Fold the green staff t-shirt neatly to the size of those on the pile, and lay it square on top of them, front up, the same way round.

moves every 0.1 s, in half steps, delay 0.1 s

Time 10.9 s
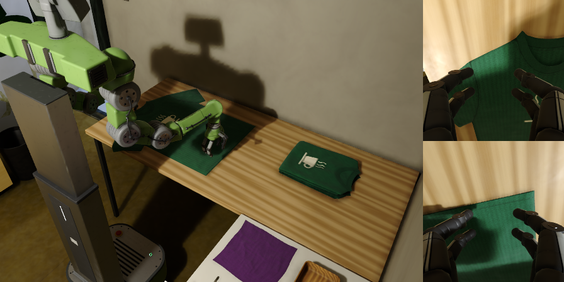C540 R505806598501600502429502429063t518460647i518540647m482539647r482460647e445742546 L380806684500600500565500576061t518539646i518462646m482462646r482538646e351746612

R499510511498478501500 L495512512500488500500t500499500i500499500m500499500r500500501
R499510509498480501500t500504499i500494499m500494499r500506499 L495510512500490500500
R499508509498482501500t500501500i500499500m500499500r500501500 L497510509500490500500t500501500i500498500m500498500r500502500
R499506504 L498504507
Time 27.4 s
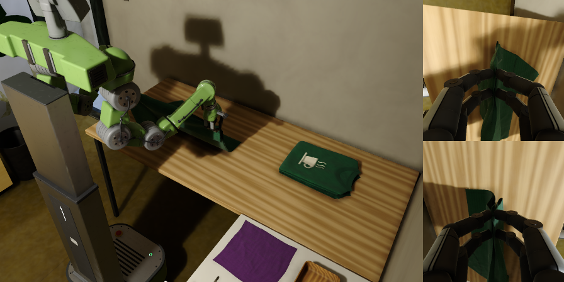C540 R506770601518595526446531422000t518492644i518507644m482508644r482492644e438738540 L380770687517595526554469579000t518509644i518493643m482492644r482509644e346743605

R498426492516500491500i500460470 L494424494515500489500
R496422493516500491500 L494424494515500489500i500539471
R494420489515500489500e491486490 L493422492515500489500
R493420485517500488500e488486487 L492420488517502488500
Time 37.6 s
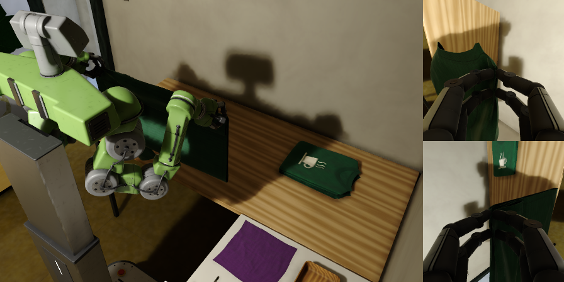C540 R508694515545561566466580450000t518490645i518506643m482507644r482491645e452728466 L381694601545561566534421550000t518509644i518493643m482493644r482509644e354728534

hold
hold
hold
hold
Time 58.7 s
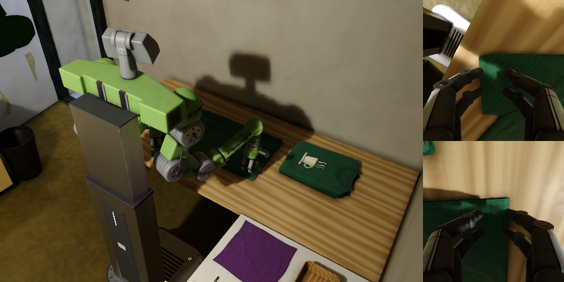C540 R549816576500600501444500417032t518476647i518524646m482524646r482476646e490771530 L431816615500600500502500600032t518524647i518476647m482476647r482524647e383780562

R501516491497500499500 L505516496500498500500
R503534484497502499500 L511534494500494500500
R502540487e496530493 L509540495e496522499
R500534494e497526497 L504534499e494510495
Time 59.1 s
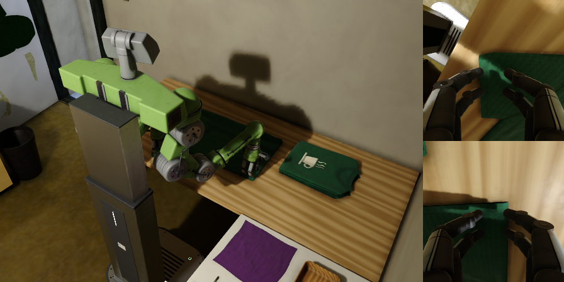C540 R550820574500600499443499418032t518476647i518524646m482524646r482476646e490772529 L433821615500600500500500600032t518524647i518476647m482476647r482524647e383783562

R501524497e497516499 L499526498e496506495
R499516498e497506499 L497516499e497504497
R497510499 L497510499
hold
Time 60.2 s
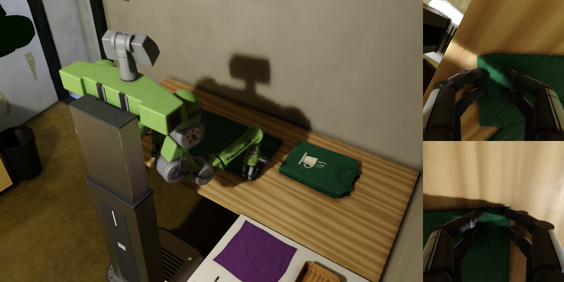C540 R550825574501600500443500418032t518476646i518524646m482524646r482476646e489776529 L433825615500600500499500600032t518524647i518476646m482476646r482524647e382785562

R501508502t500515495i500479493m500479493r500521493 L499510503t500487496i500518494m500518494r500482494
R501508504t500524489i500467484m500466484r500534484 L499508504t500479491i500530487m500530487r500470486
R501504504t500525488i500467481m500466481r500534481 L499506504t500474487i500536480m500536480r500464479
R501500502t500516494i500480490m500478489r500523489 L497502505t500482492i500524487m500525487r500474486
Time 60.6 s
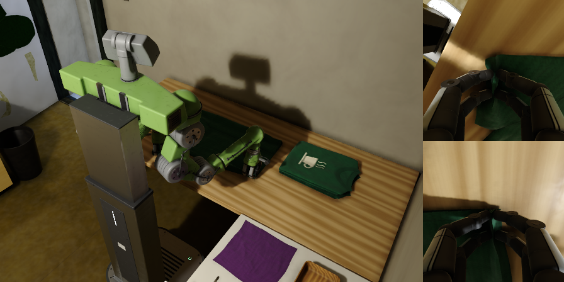C540 R551826575500600500443500418001t518490642i518507641m482508641r482492642e490777529 L433826616500600500499500600001t518510642i518494640m482492641r482508641e382785562

R501500502t500513495i500482492m500480491r500520491 Lt500485494i500520491m500521490r500478489
R501500504t500514494i500481491r500521490 L499500503
R501502504t500515493i500479489m500478488r500522488 L499502504t500483492i500523488m500524487r500475487
R503502503i500479489m500478488r500522488
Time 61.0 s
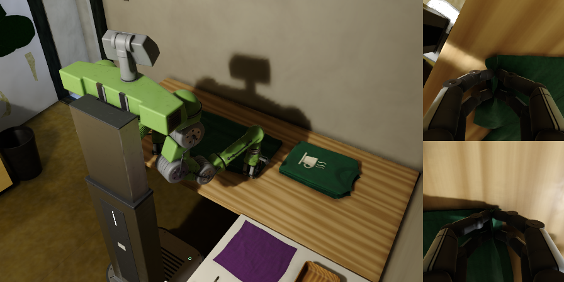C540 R551826575500600500443500418001t518491643i518507642m482508643r482492643e490776530 L433826616500600500499500600000t518510643i518493642m482492642r482508642e383785562

R503502503t500518491i500475486m500473485r500527485 L499502504t500479489i500528483m500529483r500470482
R501502504t500523487i500469480m500468479r500532479 L498504507t500477487i500531480m500532480r500467479
R501502504t500525485i500466477m500465476r500535476 L498504507t500475485i500534477m500535476r500465475
R501502504t500527483i500463474m500462473r500537473 L499504504t500473483i500536474m500537473r500463472
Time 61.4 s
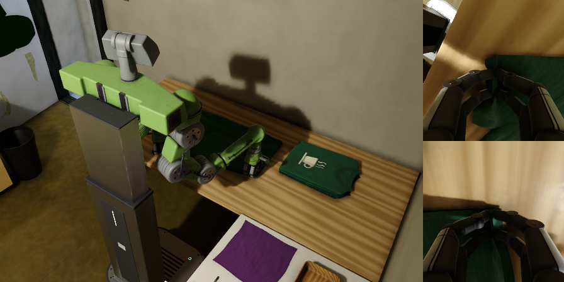C540 R552826576500600500443500418000t518491643i518507642m482508643r482492643e491776530 L433826617500600500500500600000t518509643i518493642m482492643r482508643e383785563

R502502506i500463473m500462472r500538472 L499504504i500537474m500538473r500462472
R502502506 L498504507i500537473
R502502506 L498504507
Lm500538472
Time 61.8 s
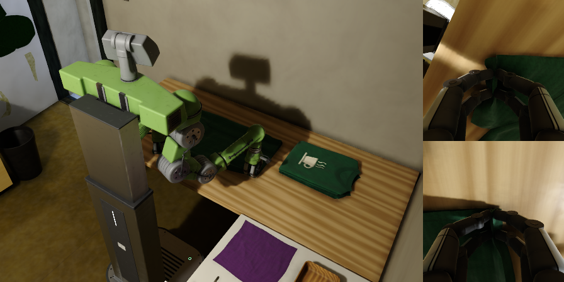C540 R552826576500600499443500418000t518492643i518507642m482508643r482492643e492776531 L433826618500600500499500600000t518509643i518493642m482492643r482507643e384785563

Lr500462471
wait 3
R500500500 L501490502503500497500
R500496500 L501476502508502493500
R501492502i500463473 L501466504510502493500t500472482
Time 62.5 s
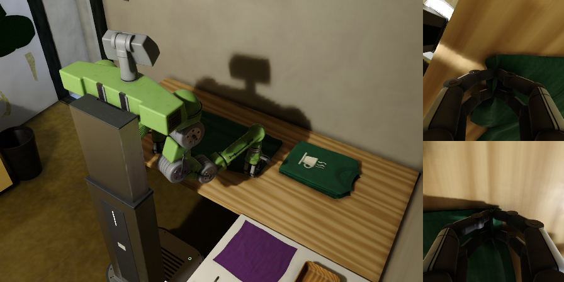C540 R552826577500600499443500418000t518492643i518507642m482508643r482492643e492776531 L433825619501600502499498600000t518509643i518493642m482492643r482507643e384785563

R501490502 L501462504510502493500
R500488500498500501500 L504458505510504493500
R500488500 L505458509511506494500
R501488502497500503500 L508458512511508494500
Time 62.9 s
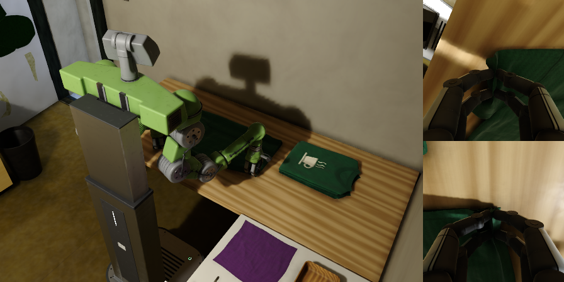C540 R553824577500600499443499418000t518492643i518507642m482508643r482492643e493775532 L434817620507599510502490600000t518509643i518493642m482492643r482507643e382784561

R501488504497500503500 L509456516511510494500
R502488506497500503500 L513456521511512494500
R502488506494500502500 L516456524511514496500
R504488505495500504500 L520458529510516499500
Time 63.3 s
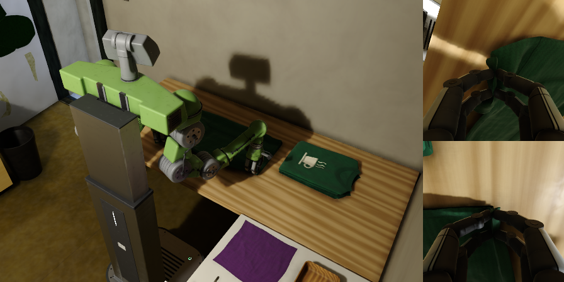C540 R553822578498600496443495418000t518492643i518507642m482508643r482492643e495773534 L437808624512598516509482598000t518509644i518493642m482492643r482507643e384783563

R504488507495500504500 L521460533508518500500
R506490506493500504500 L523462539508520500500
R504490507491500505500 L526464542507522502500
R505490509491498505500 L529466545506524505500
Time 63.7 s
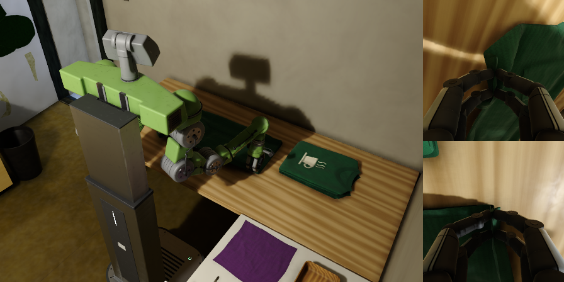C540 R554820579495600492443491418000t518492643i518507642m482508643r482492643e498770537 L441800631514597520520477595000t518509644i518493642m482492643r482507643e389780569

R506490511492498507500 L532470549506526505500
R507492510492500507500 L535474552504526505500
R507492510489500506500 L536478554502528506500
R507494510489500506500 L536484556502530508500
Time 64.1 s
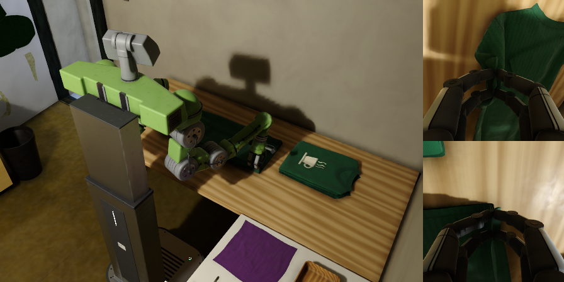C540 R556818582490598485444482419000t518492643i518507643m482508643r482492643e503766541 L449794643514597520540476588000t519509644i518493642m482492643r482507643e398775578

R507494510490500507500 L535490558500530508500
R506496511490500507500m500461472 L537494558500530508500
R507498510489500506500 L537498558499530509500
R506498511492500507500 L537506558499530509500
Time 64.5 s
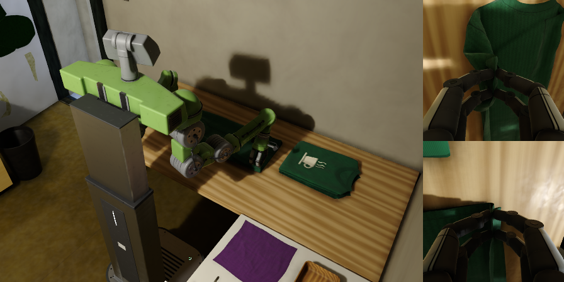C540 R557817584485596478446473420000t518492643i518507643m482508643r482492643e508761547 L456792653512598517558479579000t519509644i518493642m482492643r482507643e407769590

R506498511492500507500t500527482i500462472 L536510556496530508500
R507500510491500505500r500539471 L534516554496528508500
R507500508491500505500 L533520551496526508500
R504502507491500505500m500461471e525474528 L530526547495526506500
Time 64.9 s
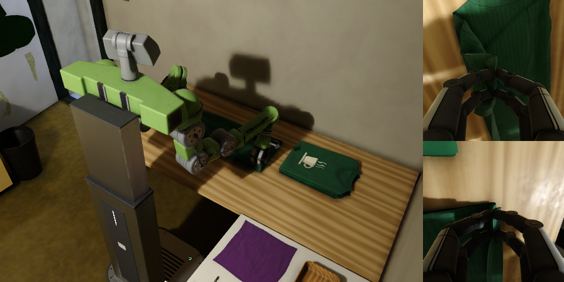C540 R559817586480594470447465423000t518492643i518507643m482508643r482492643e513757552 L465795667507599511576487564000t519509644i518493642m482492643r482507643e416764602

R504502507491500505500e523476526 L529530545495524506500
R504502507493500504500 L525532540495522506500
R504504507493500504500e512498513 L524534536495520506500e526474536
R502502506495500504500 L520536531497518503500
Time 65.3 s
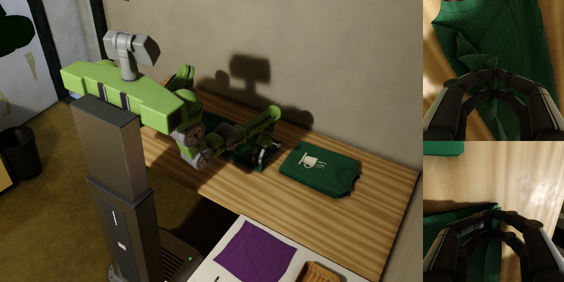C540 R560818588477591465449458425000t518492643i518507643m482508643r482492643e518753557 L471801676504600506586494550000t519509644i518493642m482492643r482507643e423761612

R501504504495500504500 L519540526496514501500
R501506502497500503500 L515542522496512501500
R501504504497500503500 L513538521499510503500
R501504502 L509538516499510503500
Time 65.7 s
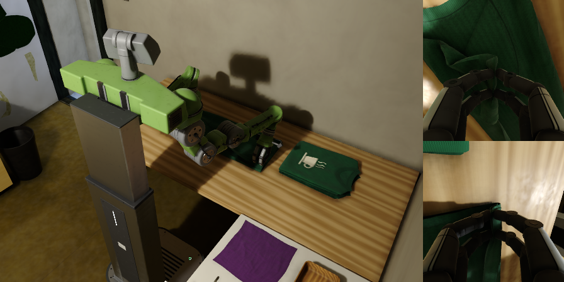C540 R561820589474589462450454427000t518492643i518507643m482508643r482492643e521752560 L476809681502600502591498541000t519509644i518493642m482492643r482507643e428757618

R500504500498500501500 L507538510498508501500
R497504499498500501500 L504536507
R498502501 L502532506500504500500
R498504501 L499532504
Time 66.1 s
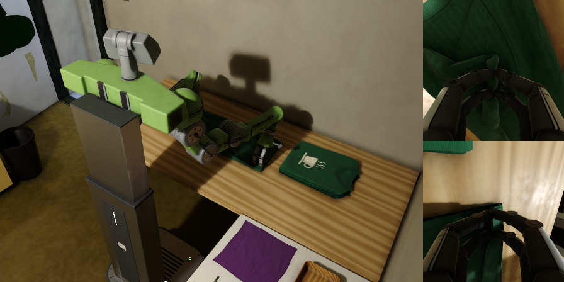C540 R561821589473588460450452428000t518492643i518507643m482508643r482492643e522752562 L477817684500600500593500537000t519509644i518493642m482492643r482507643e430758622

L501528502
R497502499 L497518499
hold
hold
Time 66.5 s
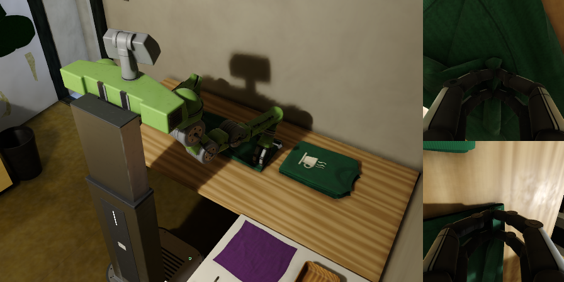C540 R561822590473588461450452428000t518492643i518507643m482508643r482492643e522752562 L477822685500600500593500536000t519509644i518493642m482492643r482507643e431760622

hold
hold
R499498496498500501500
R499498498 L504498499
L511498501
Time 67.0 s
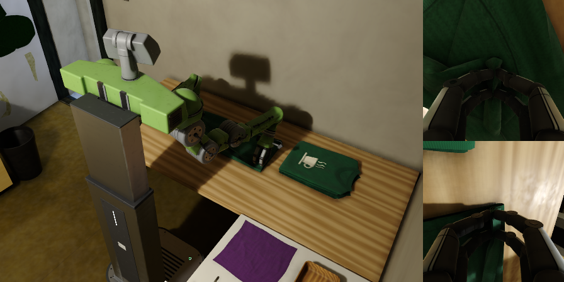C540 R561822590473588460450452428000t518492643i518507643m482508643r482492643e523752562 L477822685500600500593500536000t519509644i518493642m482492643r482507643e430760622

L516498503
R498498501 L518500503
Rt500525485i500466476m500464475r500536475 L513498502t499475484i500534477m500535476r500465475
R500496500t500513494i500480490m500479489r500521489 L507498502t499486494i500519491m500520490r500480490
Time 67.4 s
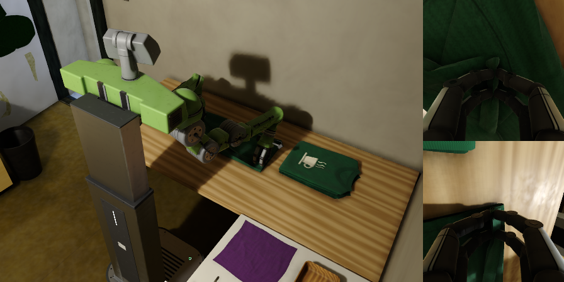C540 R562822590473588460450452428000t518492643i518507643m482508643r482492643e523752563 L480822685500600500593500536000t519509644i518493642m482492643r482507643e433758624

R500494500t500494502i500505502m500504501r500496501 L505496503t499505501i500495502m500496501r500504501
R501494502t500488503i500514504m500513503r500487503 L504494501t499512503i500485505m500487504r500513504
R501492502t500488503i500515504m500514503r500486503 L504492501t500512503i500484505m500486504r500515504
R502490506t500486502i500517503m500517503r500483503 L504490501t500514502i500482503m500483503r500517502
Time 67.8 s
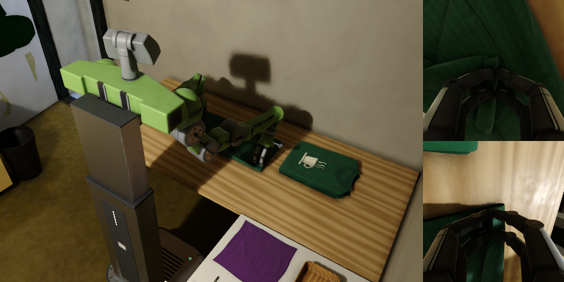C540 R562821590473587460450452428008t518486645i518511644m482511644r482489644e523752563 L482822686500600500593500536008t518514645i518490644m482489644r482511645e434757625

R503484510502500499500t500496500i500506500m500506501r500494501 L507484502t500504500i500494500m500494500r500506500
R506476511505500496500t500494500i500507500m500507500r500493500 L509474503t500506500i500493500m500493500r500507500
R509460514512500492500t500498500i500503500m500503500r500497500 L509458501t500502500i500498500m500498500r500502500
R510442518519500488500t500495500i500506500m500505500r500495500 L504440501t500505500i500495500m500495500r500505500
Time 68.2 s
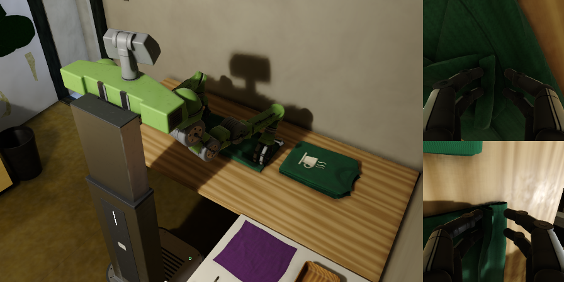C540 R563818593474588461450453427033t518475647i518524647m482525647r482475647e524750564 L484819687500600500593500536033t518525647i518475647m482475647r482525647e436755626

R510426518526500481500 L499424496i500496500
R509418514531500478500t500497500 L493416490
R506424511531500480500i500501500 L485424480
R505436509530500482500 L478438471r500501500
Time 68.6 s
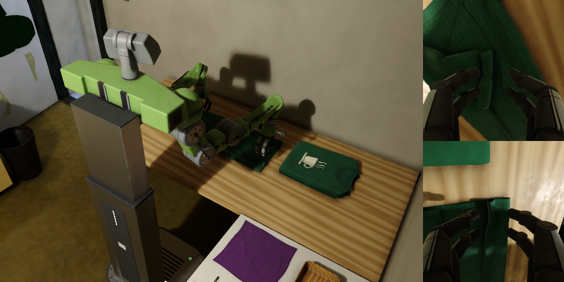C540 R566805597486596477445473421043t518471647i518530647m482529647r482471647e518749558 L485804686500600501593499536043t518530647i518471647m482471647r482529647e436749626

R502458506521500487500 L480460475
R501480502510500493500 L488482487
hold
hold
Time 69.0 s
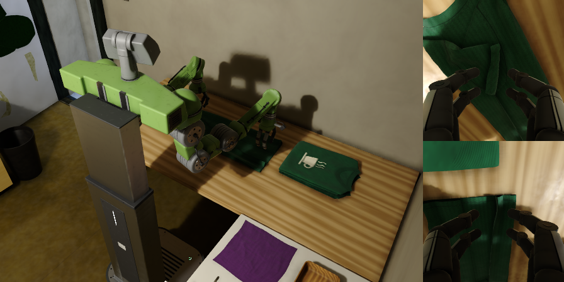C540 R567795599496600493444492418044t518470647i518530647m482529647r482471647e514751553 L481795682501600501593499536044t518530647i518470647m482470647r482530647e433747622

hold
R482502497500506500500 L503500491500504500500
R467504496502514499500t500501500i500499500 L509502482500508500500t500499500i500501500r500499500
R458504494501520497500 L514506477500510500500
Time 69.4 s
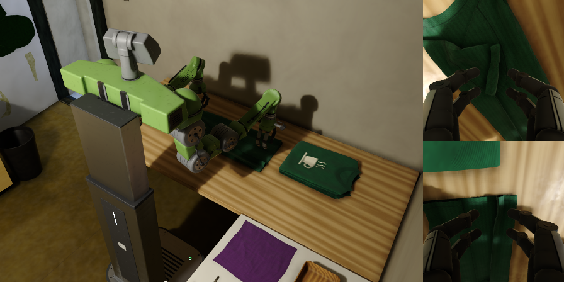C540 R567796599496600493442492419044t518470647i518530647m482529647r482471647e513751553 L482796682500600500594500535044t518530647i518470647m482470647r482530647e433747622

R454506494499522498500m500498500r500502500 L515506474500512500500m500501500
R448508493500524500500i500499500m500499500r500501500 L517508474500512500500i500501500
R444508495500528500500t500501500i500498500m500498500r500501500 L518508471500514500500t500499500r500499500
R440510496499530498500i500499500m500499500 L521510468500514500500i500501500m500501500
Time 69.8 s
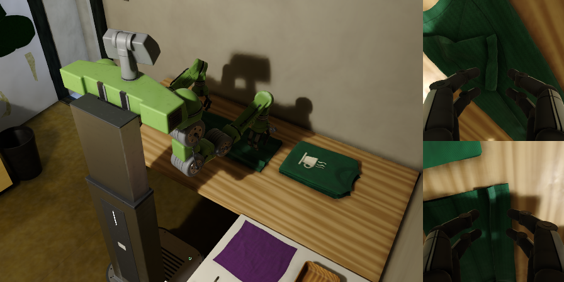C540 R559797598496600494432493427042t518471647i518529647m482529647r482471647e507755549 L485797678500600500596500528042t518529647i518471647m482471647r482529647e435748620

R437510495501530497500r500501500 L521508468499516498500
R433510494502532499500t500501500i500499500 L523510466499516498500t500496499i500506499m500506499r500494499
R431510493500532500500m500499500 L523510466500516500500t500498500i500502500m500502500r500498500
R431512493499534498500t500505499i500494499m500493499r500506499 L526512462500518500500t500496499i500505499m500505499r500495499
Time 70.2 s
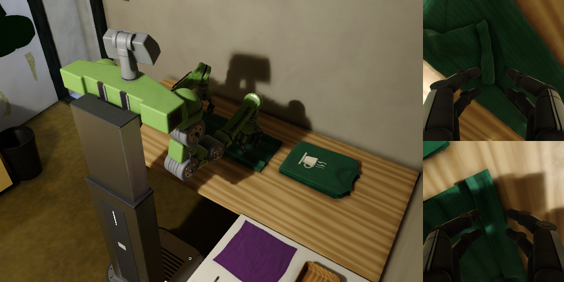C540 R545800597497600496416495446040t518472647i518528647m482528647r482472647e498761544 L490799670500600500599500516039t518527647i518473647m482472646r482528647e436750616

R431512493499534498500t500501500i500499500m500499500r500501500 L527510464500518500500t500500501i500501500m500501500r500499500
R429512493502534499500t500504499i500494499m500494499r500506499 L526510462500518500500i500499500m500499500r500501500
R429512493502534499500t500501500i500499500m500500499r500501500 L524510463500516500500t500501500i500500501m500500501r500500501
R429514493500534500500t500500501i500501500m500501500r500499500 L524512463500516500500i500499501m500499501r500501501
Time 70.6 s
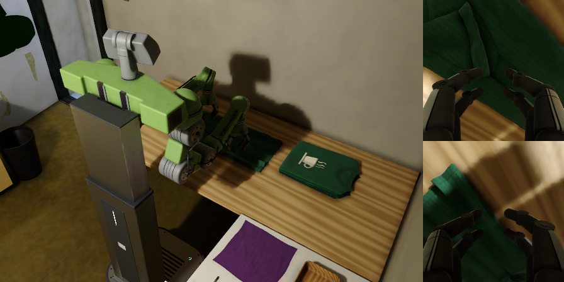C540 R530802596498600498405497468034t518475646i518525646m482524646r482475646e490765538 L496802663500600500600500504034t518525647i518476646m482475646r482524646e438751613

R431512494500534500500t500500501i500501500r500499500 L525512465499518498500t500499499
R433510494500532500500m500501501 L523510467499518498500t500499500i500501500m500501500r500499500
R435510493499532498500 L523510467500516500500
R439510494501530497500m500499500 L521508468500514500500t500497499i500507498m500506498r500493498
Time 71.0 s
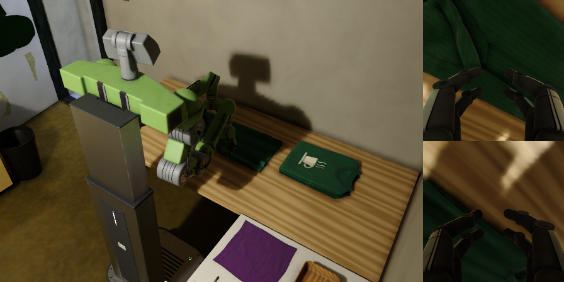C540 R516805595498600498400498492033t518476647i518524646m482525646r482476646e483769532 L501805656500600500600500491034t518525646i518475647m482475647r482525647e440753609

R443510493502528499500t500501499 L521508468500514500500t500499501i500501500m500501500r500499500
R448508493500526500500i500499501m500499500r500501501 L519508473499512498500t500498500i500505499m500505499r500495499
R450508495500524500500t500501500i500499500m500499500r500501500 L517506474499512498500t500500501i500498501m500499501r500502501
R457506497500520500500t500504499i500496499m500495499r500504499 L514506479502510499500i500499500r500501500
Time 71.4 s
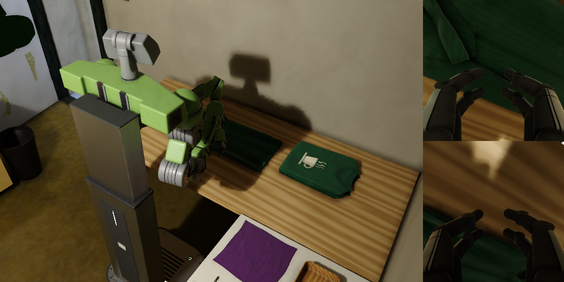C540 R504807594500600499401500513031t518477646i518524646m482524647r482476646e479772527 L506807649500600500598500481029t518523647i518478646m482478646r482522646e442754607

R463506497500516500500t500500501i500499500m500499500r500501500 L511504482502508499500
R479502498500510500500t500499500 L507502489500506500500m500499500
R491500499 L501500496
hold
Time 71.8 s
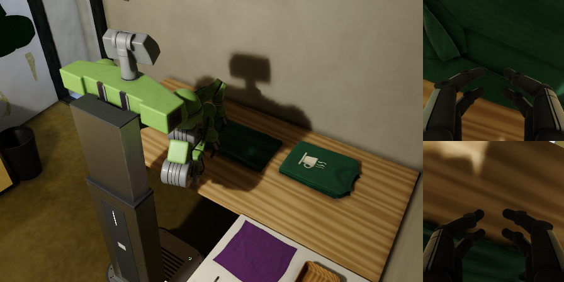C540 R497808594501600499403501525029t518478647i518523646m482522646r482477646e478773525 L509808646500600500597500475030t518523647i518477646m482477647r482523646e444754605

hold
hold
B505498494
B515494484
B527489473
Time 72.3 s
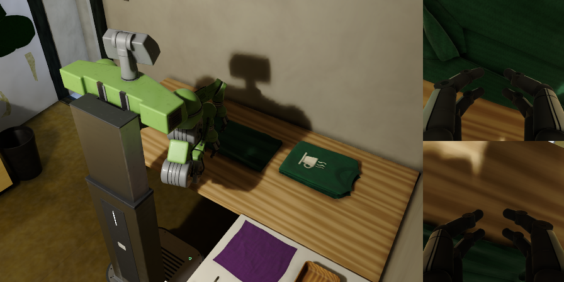C540 R497808594500600499403501525030t518477646i518523647m482522647r482477647e478773525 L509808646500600500597500475030t518523647i518477646m482477647r482523646e444754605

B538485463
B545482455
B550480450
B552478447
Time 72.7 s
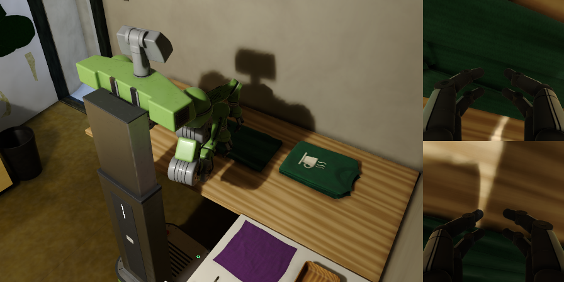C540 R516808595500600499406501535030t518477646i518523647m482522647r482477647e490773528 L534808645500600500594500465030t518523647i518477646m482477647r482523646e465754611

B552478447
B549479450
B543482456
B536485463
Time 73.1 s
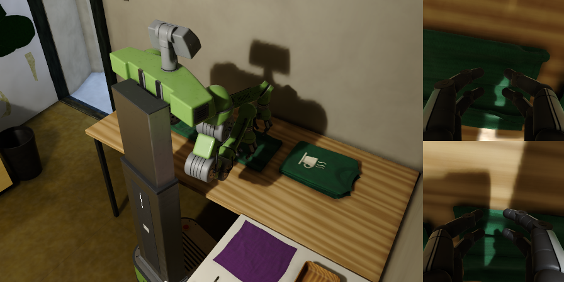C540 R542808593500600499412500548030t518477646i518523647m482522647r482477647e509773530 L566808640500600500588500452030t518523647i518477646m482477647r482523646e497754616

B527489472
B516494484
hold
hold
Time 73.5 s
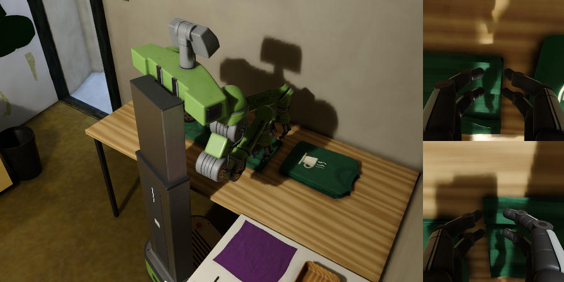C540 R562808588499600499417500556030t518477646i518523647m482522647r482477647e520773529 L591808633499600500583501444030t518523647i518477646m482477647r482523646e514754617

hold
hold
hold
hold
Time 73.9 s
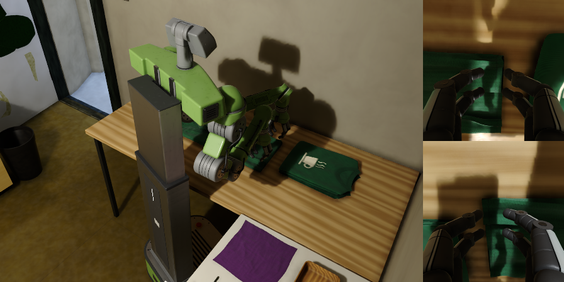C540 R560808588500600499417501556030t518477646i518523647m482522647r482477647e520773530 L589807633500600500583500444030t518523647i518477646m482477647r482523646e514754617

hold
hold
hold
R493514490 L495514497
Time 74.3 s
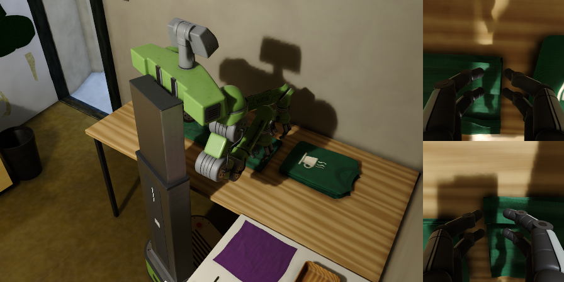C540 R561808588500600499417500556030t518477646i518523647m482522647r482477647e520773530 L590808633500600500583500444030t518523647i518477646m482477647r482523646e515754617

R490530482502500499500e486518477 L494530495
R493540483e485522478 L494540495e497512499
R497538490 L496538495
R503536501e499512496 L497536497
